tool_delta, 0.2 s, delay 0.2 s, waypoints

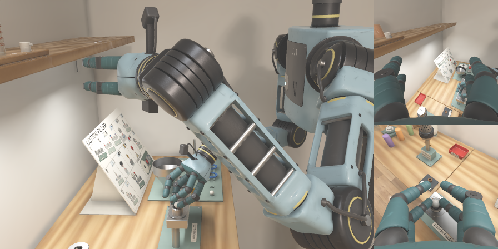R -47 457 793, -62 63 -47, -60 0 80, 15, tips 19 -16 131, 19 16 131, -19 14 131, -19 -14 131. L -99 87 562, -42 10 90, 91 9 41, 112, tips 19 66 131, 19 -66 131, -19 -66 131, -19 66 131. Base. Camera 619, -1 30 95, 100 3 0

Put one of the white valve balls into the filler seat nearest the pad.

R500500500500501501501t500500500i500500500 L500500500500500500500 B500500500
